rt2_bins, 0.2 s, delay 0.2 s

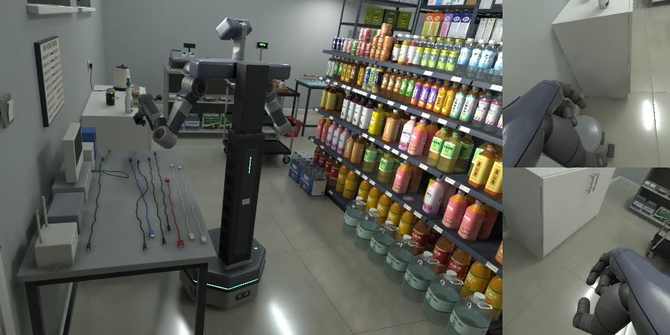R 439 -273 158, 1 34 -94, 100 -1 0, 10, tips 17 29 106, 17 65 108, 6 43 74, -10 40 66, -21 39 60. L 423 342 130, 10 -34 -94, -96 -29 0, 49, tips 15 -2 124, 16 -88 123, 6 -44 74, -10 -40 66, -21 -39 60. Base. Camera -1601 978 752, 76 -53 -37, -53 -84 10

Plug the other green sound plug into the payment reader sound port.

0 128 128 128 128 128 128 228 128 128 128 128 128 128 128 128 128 128 128 128 128 128 128 122 148 120 127 129 150 196 129 122 126 129 134 128 128 128 128 128 128 128 128 128 128 128 128 128
